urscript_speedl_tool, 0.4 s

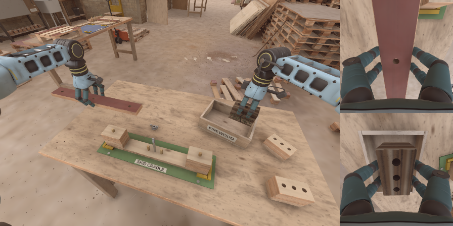R 329 403 426, 0 100 0, -57 0 -82, 51, tips 19 -34 130, 19 34 131, -19 34 131, -19 -34 131. L -350 397 487, 0 100 0, -30 0 -95, 51, tips 19 33 130, 19 -34 131, -19 -34 131, -19 33 131. Base. Camera 563, 0 71 71, 100 0 0

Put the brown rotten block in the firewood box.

speedl(in_tool([-0.002, 0.001, 0.028, 0.00, 0.00, 0.00]), a=5) # right
rq_move(171) # right
set_thumb([0.000, 0.000, 0.000]) # right
set_index([0.000, 0.000, 0.000]) # right
set_middle([0.000, 0.000, 0.000]) # right
set_ring([0.000, 0.000, 0.000]) # right
speedl(in_tool([0.000, 0.000, 0.000, 0.00, 0.00, 0.00]), a=5) # left
rq_move(172) # left
set_thumb([0.000, 0.000, 0.000]) # left
set_index([0.000, 0.000, 0.000]) # left
set_middle([0.000, 0.000, 0.000]) # left
set_ring([0.000, 0.000, 0.000]) # left
set_base([0.000, 0.000, 0.000])
